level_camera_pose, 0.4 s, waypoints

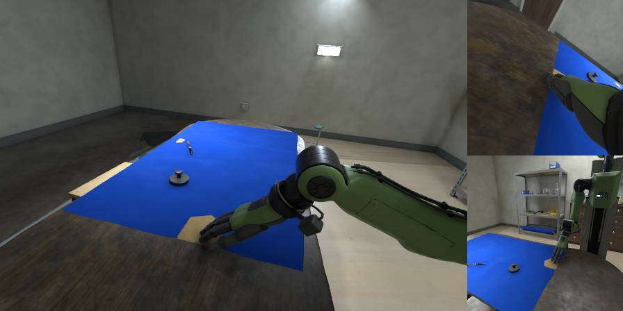R 56 358 305, 9 99 -4, -93 10 36, 30, tips 56 104 75, 27 143 97, 5 154 102, -17 145 97. Camera 939, 3 42 91, 100 -7 0
R514589326509599496407510536030t500500500i500500500m500500500r500500500

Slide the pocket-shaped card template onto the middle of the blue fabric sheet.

R514589330509599496410510542030m499500500
